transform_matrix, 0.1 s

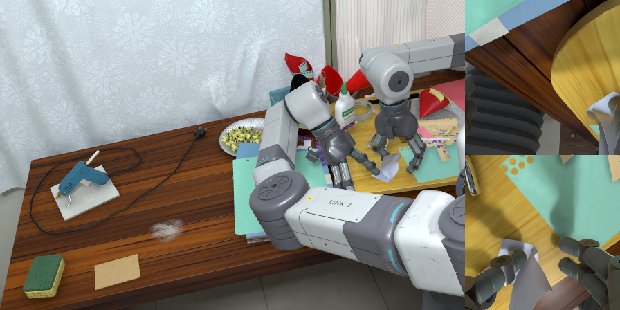R 373 -230 58, -14 -1 -99, -98 -11 14, 31, tips 0 -25 146, 12 24 147, -12 24 147. L 415 -122 53, -58 4 -81, 10 -99 -12, 126, tips 0 75 146, 12 -74 147, -12 -74 147. Camera 24 723 917, 53 -58 -62, -80 -58 -14
right matrix: 0.108 -0.985 -0.138 0.373 -0.994 -0.107 -0.013 -0.230 -0.002 0.139 -0.990 0.058; gripper: 0.031; thumb: 0.000 -0.025 0.146; index: 0.012 0.024 0.147; middle: -0.012 0.024 0.147
left matrix: 0.805 0.101 -0.585 0.415 0.151 -0.988 0.037 -0.122 -0.574 -0.118 -0.810 0.053; gripper: 0.126; thumb: 0.000 0.075 0.146; index: 0.012 -0.074 0.147; middle: -0.012 -0.074 0.147

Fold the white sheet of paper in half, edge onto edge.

right matrix: 0.099 -0.985 -0.139 0.373 -0.995 -0.099 -0.011 -0.229 -0.003 0.140 -0.990 0.058
left matrix: 0.805 0.101 -0.585 0.414 0.162 -0.985 0.053 -0.121 -0.571 -0.137 -0.809 0.050; thumb: 0.000 0.075 0.145
